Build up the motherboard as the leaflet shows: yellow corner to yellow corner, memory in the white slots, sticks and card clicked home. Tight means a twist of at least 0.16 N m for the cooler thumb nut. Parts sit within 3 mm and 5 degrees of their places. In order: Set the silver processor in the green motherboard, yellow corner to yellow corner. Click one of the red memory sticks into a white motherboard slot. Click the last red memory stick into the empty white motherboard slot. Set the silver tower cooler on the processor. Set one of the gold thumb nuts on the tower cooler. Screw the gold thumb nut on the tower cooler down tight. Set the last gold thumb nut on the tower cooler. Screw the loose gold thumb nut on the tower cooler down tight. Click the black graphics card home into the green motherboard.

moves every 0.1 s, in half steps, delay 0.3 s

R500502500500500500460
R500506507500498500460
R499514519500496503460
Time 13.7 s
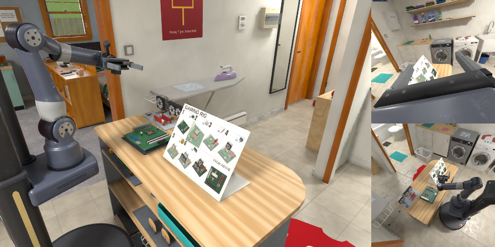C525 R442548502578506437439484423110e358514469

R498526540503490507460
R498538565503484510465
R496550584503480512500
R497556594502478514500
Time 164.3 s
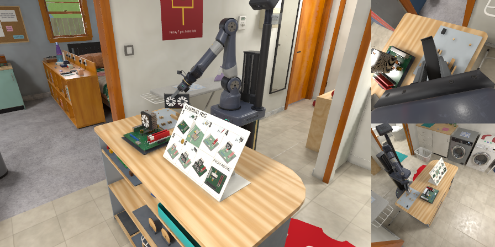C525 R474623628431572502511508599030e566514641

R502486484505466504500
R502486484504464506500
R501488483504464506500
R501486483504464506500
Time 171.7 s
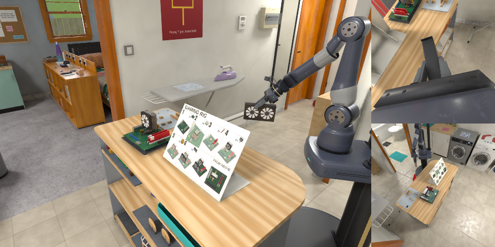C525 R595619563430570517523500597030e672514509

B496509493
B497509494
B497508494
B497508494
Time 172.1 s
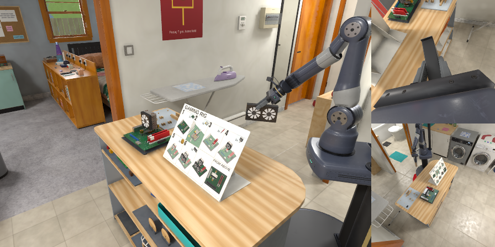C525 R598619560431570518526500597030e673514505

B497507495
B497507496
B497506496
B498505496
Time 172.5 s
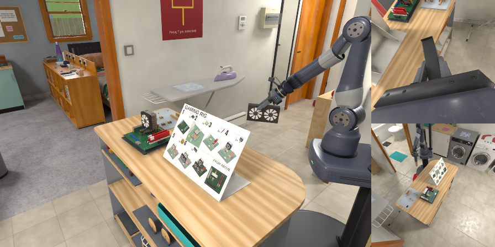C525 R599619558431570519527500596030e674514502

B499504497
B499504497
B499503498
B499502499
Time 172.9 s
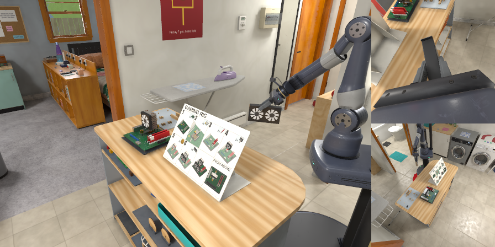C525 R600619556431570520528500596030e674514499

hold
hold
hold
hold
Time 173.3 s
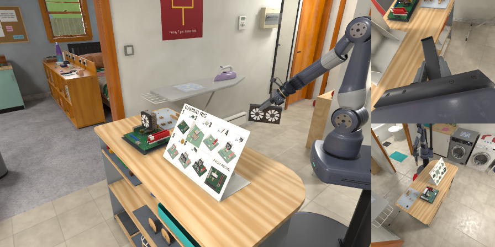C525 R601619556431570521529500596030e674514498

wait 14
B497501502
B488506507
B475512515
B462517523
B453521528
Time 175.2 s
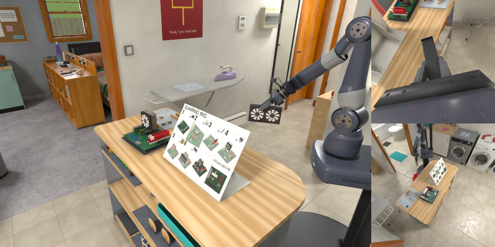C525 R601619556431570521529500596030e675514497

B449523531
B449523531
B453521529
B461517524
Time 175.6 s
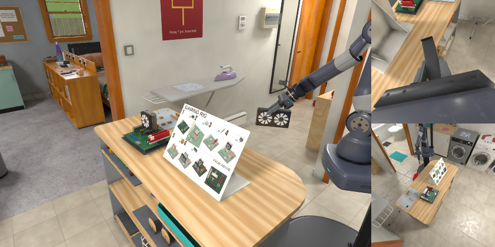C525 R607619542430570517524500597030e686514485

B472512517
B486506508
B497504500
B500509493
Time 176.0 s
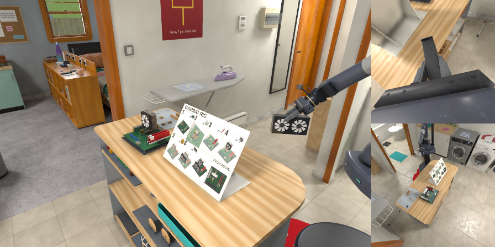C525 R621618518429570511515500599030e703514470

B500517486
B499525479
B499533472
B499540466
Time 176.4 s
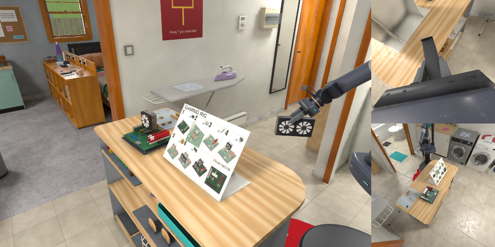C525 R624619513429570510514500599030e706514467

B500546461
B500552455
B500557451
B501561448
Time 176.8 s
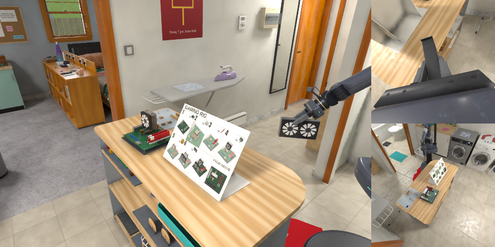C525 R628619507430570515522500598030e705514455

B501565444
B501567442
B500569441
B501571440
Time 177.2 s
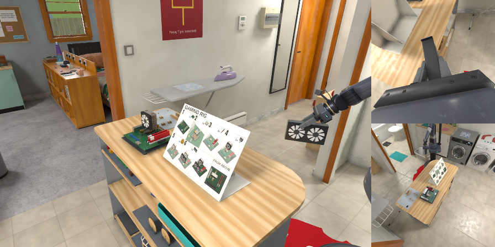C525 R632618497433570525536500593030e701514434

B501571440
B501570440
B500567442
B500564445
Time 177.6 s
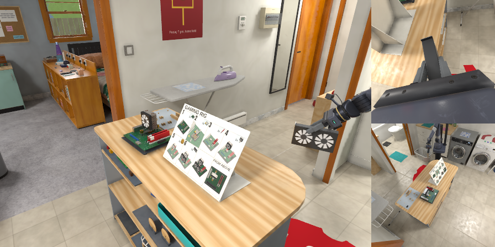C525 R635618486438570536550500587030e692514410

B500562447
B500556452
B500551456
B500544462
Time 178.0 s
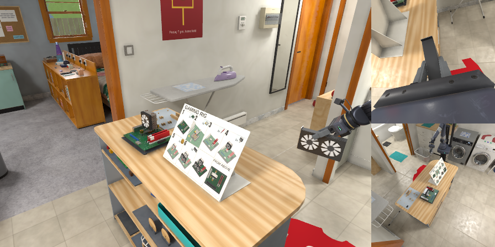C525 R636618471446570547566500575030e678514387

B500538467
B499532473
B499524480
B500516487
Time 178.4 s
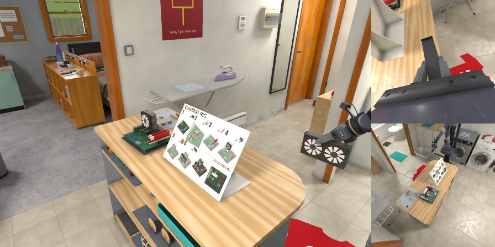C525 R635618461453570554576500565030e666514373

B500508493
B500505498
B500510500
B500520500
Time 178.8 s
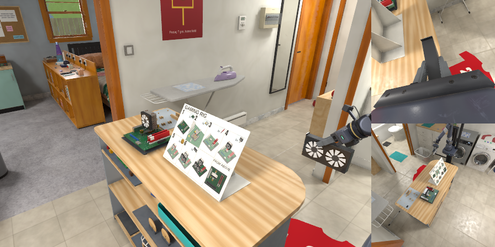C525 R634618456457570557580500560030e659514366

B500531500
B500539500
B500547499
B500553499
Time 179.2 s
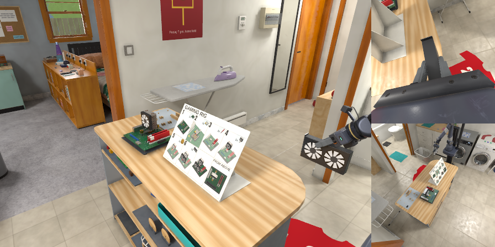C525 R630619454457570557580500560030e655514363

B500559499
B500563499
B500566499
B500568499
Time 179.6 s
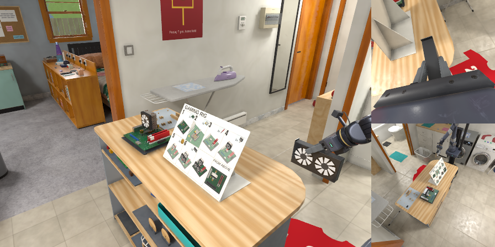C525 R614619442457570557580500560030e639514351

B500569499
B500567499
B500564499
B500560499
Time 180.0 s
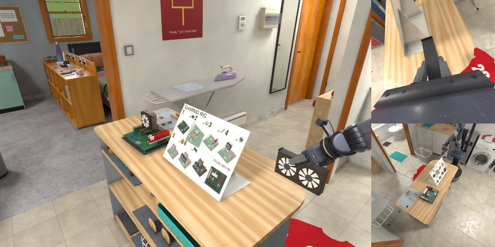C525 R595619427457570557580500560030e616514334

B500554499
B500548499
B500540500
B500530500
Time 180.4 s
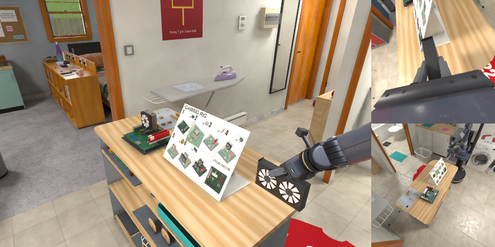C525 R569618408457570558580500559030e594514318

B500520500
B500511500
B500505498
B500504493
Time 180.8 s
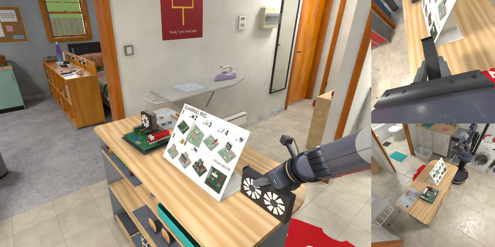C525 R555618398458570558581500559030e579514307

B500509487
B500514480
B501519473
B501523467
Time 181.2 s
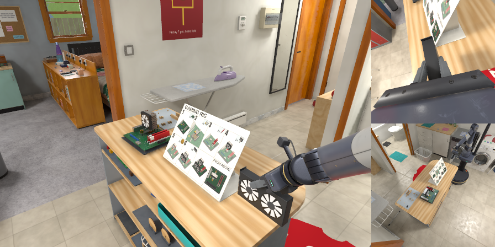C525 R553619396458570558581500559030e577514305

B501528461
B501533454
B502537448
B502540443
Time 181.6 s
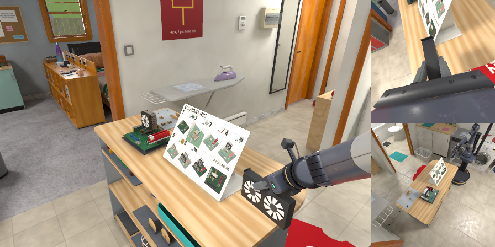C525 R556619394462570561585500553030e572514302

B502543438
B503546434
B504549430
B504552426
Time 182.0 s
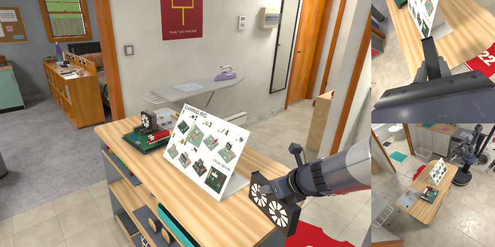C525 R560619389472570566592500538030e562514295

B503554423
B504556420
B504557419
B504558417
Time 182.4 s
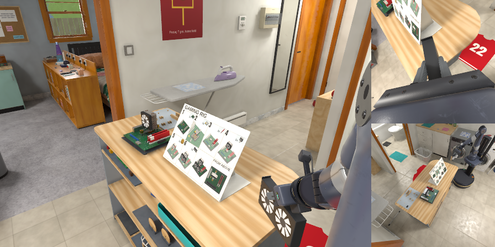C525 R564619383485570570598500521030e546514290

B504558417
B505559416
B505559416
B504558418
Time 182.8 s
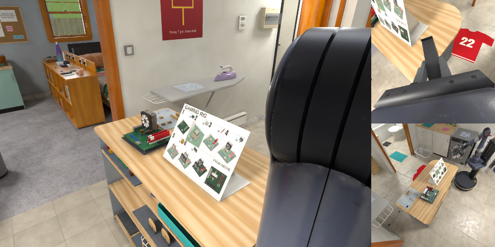C525 R567618371505570572600500493030e527514287

B504558418
B504556421
B504554423
B504551427
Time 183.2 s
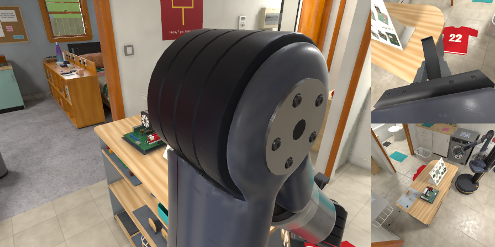C525 R568619361523570568595500468030e507514289

B504549429
B503545435
B502543438
B502540444
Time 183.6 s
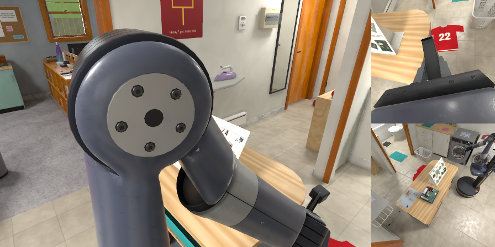C525 R565618351538570561585500447030e490514296

B502536450
B501532455
B501527462
B501523467
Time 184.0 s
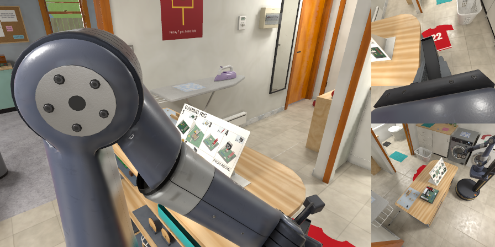C525 R562618344549570553573500432030e478514304

B500518474
B500513481
B500508488
B500504495
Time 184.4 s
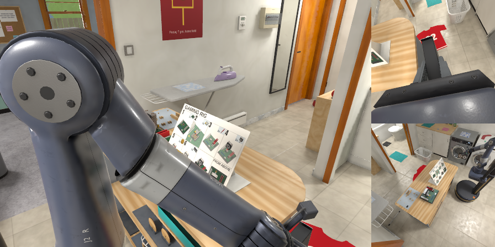C525 R560619341555570546565500424030e471514310

B501507499
B503517500
B504531500
B506543500
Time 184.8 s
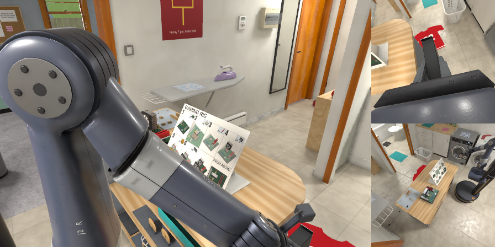C525 R559619339557570544561500421030e469514313

B507551500
B508557500
B508559500
B508559500
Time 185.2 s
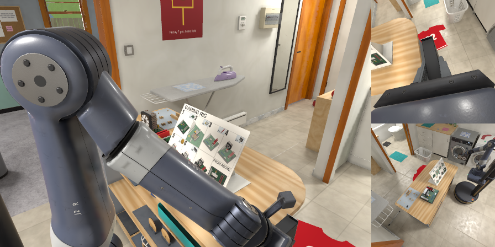C525 R553619349556570544561500421030e463514323

B508556500
B507551499
B506541499
B504529500
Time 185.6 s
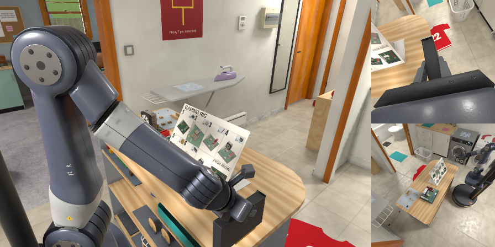C525 R540619372557570544561500421030e450514346

B502515500
hold
hold
hold
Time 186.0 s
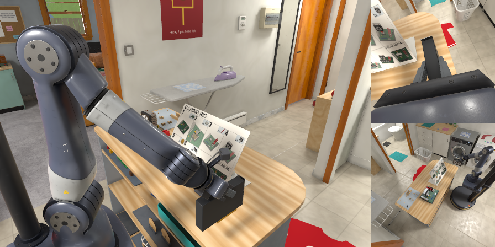C525 R531619388557570544561500421030e441514362

hold
E502500
E517499
E544497
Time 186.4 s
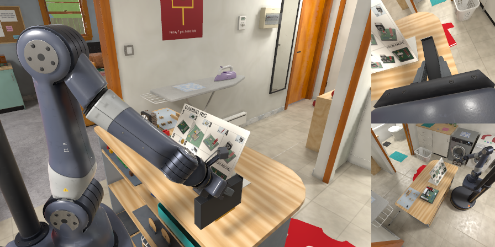C525 R530619389557570544561500421030e440514363

E578494
E608492
E629491
E637490
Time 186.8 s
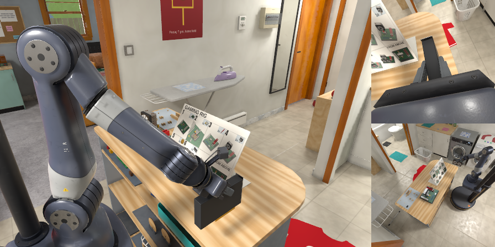C525 R530619389557570544561500421030e440514363

E630490
E611492
E580494
hold
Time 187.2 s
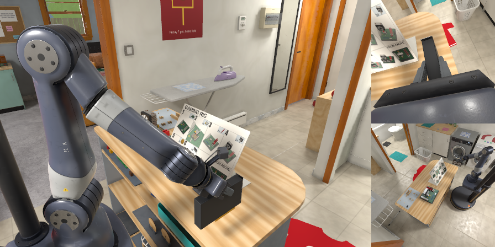C525 R530619389557570544561500421030e440514363

hold
hold
hold
hold
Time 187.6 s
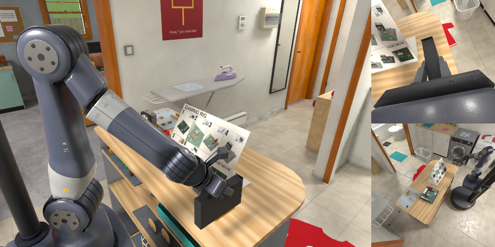C525 R530619389557570544561500421030e440514363

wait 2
R492500512500496500500
R482502526500492500500
R466504549500486500500
R454504569500480500500
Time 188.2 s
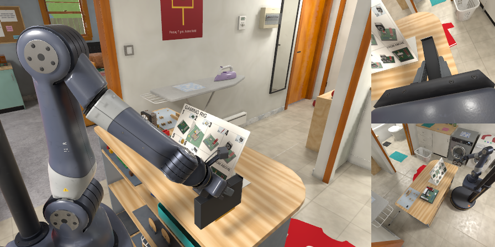C525 R530619389556570544561500421030e440514363

R444504583500476500500
R439506588500474500500
R436506593500472500500
R437506591500472502500
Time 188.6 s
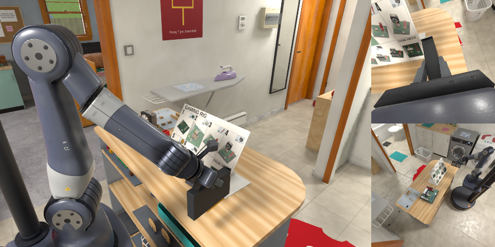C525 R522619401551570550570500429030e437514363

R437506591500472502500
R437504591500472500500
R438504593500472500500
R437504591500472500500
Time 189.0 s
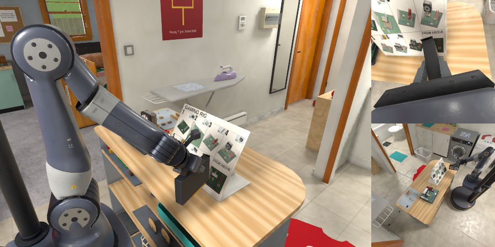C525 R508620421540570559583500444030e435514364

R437506591500472500500
R437506591500472500500
R438504593502472502500
R437504591502472502500
